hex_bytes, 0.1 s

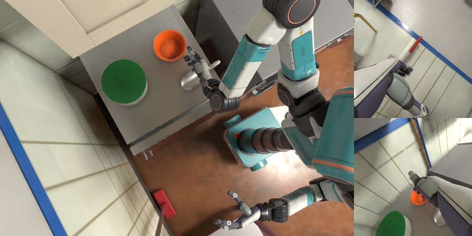R 15 882 281, -85 49 19, 33 22 92, 0, tips 64 96 79, 23 88 110, 4 93 116, -14 87 110, -33 77 96. L 176 972 -224, -86 5 51, 49 34 80, 93, tips 15 10 122, 21 -103 119, 4 -105 123, -13 -106 119, -28 -102 98. Camera 1207, 0 99 11, 100 0 0

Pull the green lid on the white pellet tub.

80C7F7817813828849FFF800800800800800800800800800800800800800800800800800800800800800000800800800800800800800800800800800800800800800
